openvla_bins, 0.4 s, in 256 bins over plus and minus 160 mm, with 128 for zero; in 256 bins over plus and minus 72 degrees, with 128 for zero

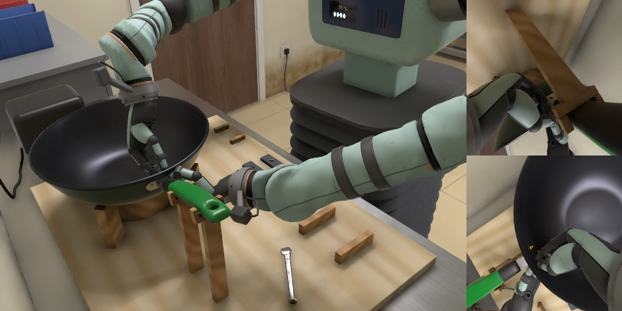R -115 21 668, 60 73 -33, -42 64 64, 0, tips 9 38 102, 18 44 104, 3 48 104. L -106 36 666, -89 -46 1, 30 -58 -75, 1, tips 14 -28 91, 15 -47 92, 5 -36 62. Base. Camera 1397, -7 -83 -56

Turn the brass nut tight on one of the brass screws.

128 128 128 128 128 128 0 128 128 128 128 128 128 128 128 128 128 128 127 103 107 145 0 129 124 126 129 130 126 128 128 127 128 128 128
